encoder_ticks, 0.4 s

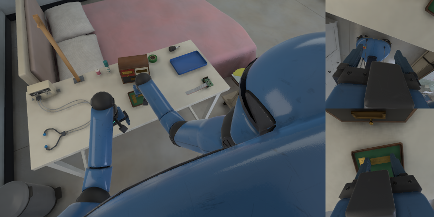R joints 3 18 73 -4 -69 10, 631 -255 23, 38 -8 -92, -20 -98 0, 59. L joints -33 18 94 0 -112 33, 459 -35 117, 0 0 -100, 0 -100 0, 94. Torso joints 708. Camera 85 -37 836, 41 -28 -87, -56 -83 0
2079,2258,2877,2007,1263,2159,59,1668,2250,3117,2048,776,2429,94,708

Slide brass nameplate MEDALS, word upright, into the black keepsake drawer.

2091,2382,2709,2039,1136,2141,64,1667,2249,3118,2048,776,2429,94,708
